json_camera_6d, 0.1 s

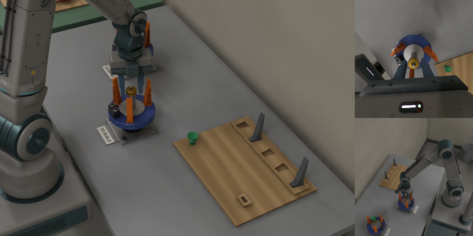R -128 -80 1522, -4 74 67, 98 -10 17, 38. Base. Camera 1113, 4 -74 -67
{"arm": {"position": [-0.128, -0.080, 1.522], "rotation": [-0.194, -0.665, 0.721, 0.980, -0.104, 0.168], "gripper": 0.038}, "base": [0.000, 0.000, 0.000]}

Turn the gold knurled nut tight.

{"arm": {"position": [-0.129, -0.080, 1.522], "rotation": [-0.652, -0.527, 0.545, 0.758, -0.418, 0.501], "gripper": 0.038}, "base": [0.000, 0.000, 0.000]}
